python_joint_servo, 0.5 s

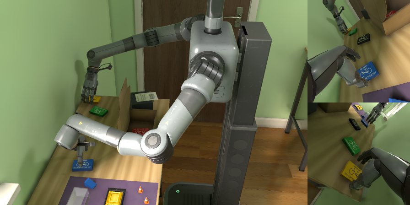R joints 53 43 -56 51 110 -63 -90, 654 -252 33, 14 -1 -99, 3 100 0, 76, tips 17 1 124, 28 93 125, 6 93 125, -17 93 121. L joints 31 53 -37 88 93 -65 -61, 563 237 62, 1 0 -100, -17 99 -1, 75, tips 17 -1 124, 28 -92 125, 6 -93 125, -17 -93 121. Torso joints 719. Base. Camera 162 1159 995, 8 -82 -57, -100 -10 0
right.servo_j([0.929, 0.746, -0.981, 0.886, 1.918, -1.094, -1.578])
right.gripper.move(0.076)
right.move_thumb(0.017, 0.001, 0.124)
right.move_index(0.028, 0.093, 0.125)
right.move_middle(0.006, 0.093, 0.125)
right.move_ring(-0.017, 0.093, 0.121)
left.servo_j([0.534, 0.933, -0.637, 1.535, 1.616, -1.141, -1.059])
left.gripper.move(0.075)
left.move_thumb(0.017, -0.001, 0.124)
left.move_index(0.028, -0.092, 0.125)
left.move_middle(0.006, -0.093, 0.125)
left.move_ring(-0.017, -0.093, 0.121)
torso.move(0.719)
base.move(0.000, 0.000, 0.000)

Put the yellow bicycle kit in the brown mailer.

right.servo_j([0.930, 0.685, -0.969, 0.783, 1.911, -1.099, -1.637])
right.gripper.move(0.052)
right.move_thumb(0.017, 0.013, 0.124)
right.move_index(0.027, 0.081, 0.125)
right.move_middle(0.006, 0.078, 0.125)
right.move_ring(-0.015, 0.078, 0.121)
left.servo_j([0.537, 0.930, -0.639, 1.531, 1.615, -1.142, -1.059])
left.move_index(0.027, -0.092, 0.125)
left.move_ring(-0.017, -0.092, 0.121)
